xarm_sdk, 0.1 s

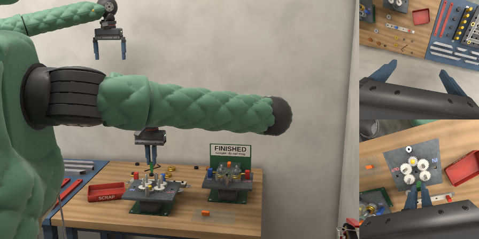R 628 -257 172, 0 0 -100, 1 100 0, 11. L 900 -17 540, 0 0 -100, 0 100 0, 110. Base. Camera -766 -656 718, 95 19 -26, 19 -98 -3
right.set_servo_cartesian([628.0, -257.1, 171.9, 179.9, 0.1, 179.7])
right.set_gripper_position(83)
left.set_servo_cartesian([899.5, -17.1, 539.7, 179.9, -0.1, -180.0])
left.set_gripper_position(850)
base.move(0.0, 0.0, 0.0)

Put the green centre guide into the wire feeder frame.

right.set_servo_cartesian([609.3, -264.0, 146.1, 180.0, -0.2, 179.6])
right.set_gripper_position(2)
left.set_servo_cartesian([899.7, -17.1, 539.8, 179.9, -0.1, -180.0])
